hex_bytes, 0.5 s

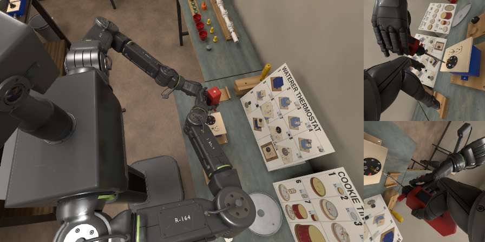R 92 693 396, 80 39 46, -57 23 79, 36, tips 19 12 104, 17 62 106, 3 59 107, -10 56 102, -24 83 88. L 39 772 461, 43 89 15, -82 32 47, 81, tips 13 11 103, 20 -89 104, 5 -89 105, -8 -34 56, -18 -33 50. Base. Camera 953, -5 92 40, 100 6 0

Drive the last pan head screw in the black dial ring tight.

84481981881881080BBCB800800800800800800800800800800800800800800800800800800800800800000800800800800800800800800800800800800800800800800800800
